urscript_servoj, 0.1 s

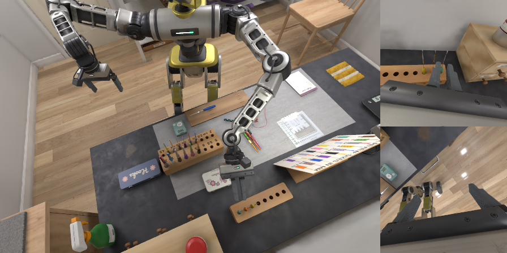R joints -7 112 19 123 -66 87 -143, 323 -335 254, 0 0 -100, 0 -100 0, 110. L joints 92 26 -117 68 29 -45 95, 724 213 140, 86 15 -48, 17 -98 -1, 14. Torso joints 350. Base. Camera 822 113 835, -47 -12 -87, -6 99 -10
servoj([-0.1199, 1.9521, 0.3312, 2.1460, -1.1466, 1.5257, -2.4892]) # right
rq_move(0) # right
servoj([1.5987, 0.4473, -2.0391, 1.1863, 0.5148, -0.7784, 1.6576]) # left
rq_move(222) # left
set_torso([0.350])
set_base([0.000, 0.000, 0.0000])

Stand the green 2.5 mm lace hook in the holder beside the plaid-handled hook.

servoj([-0.1208, 1.9524, 0.3308, 2.1458, -1.1469, 1.5253, -2.4895]) # right
servoj([1.5881, 0.4364, -2.0353, 1.1605, 0.5144, -0.7649, 1.6551]) # left
